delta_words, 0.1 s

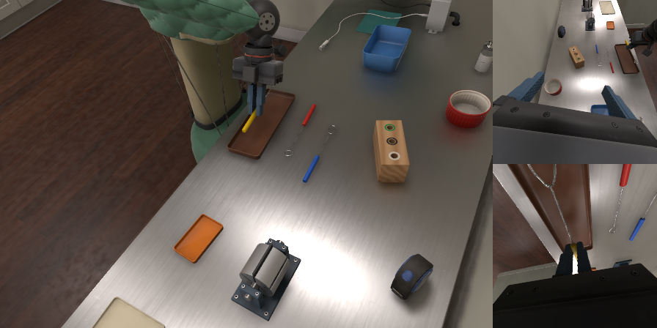R -58 629 701, -15 90 -40, 89 -5 -45, 10. L 385 393 850, -36 59 -72, -78 23 58, 110. Camera 702, -10 76 64, 99 13 0

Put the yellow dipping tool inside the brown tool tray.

R left 1 down 20 near 1 tipaway 0 close 9 L right 0 tipaway 0
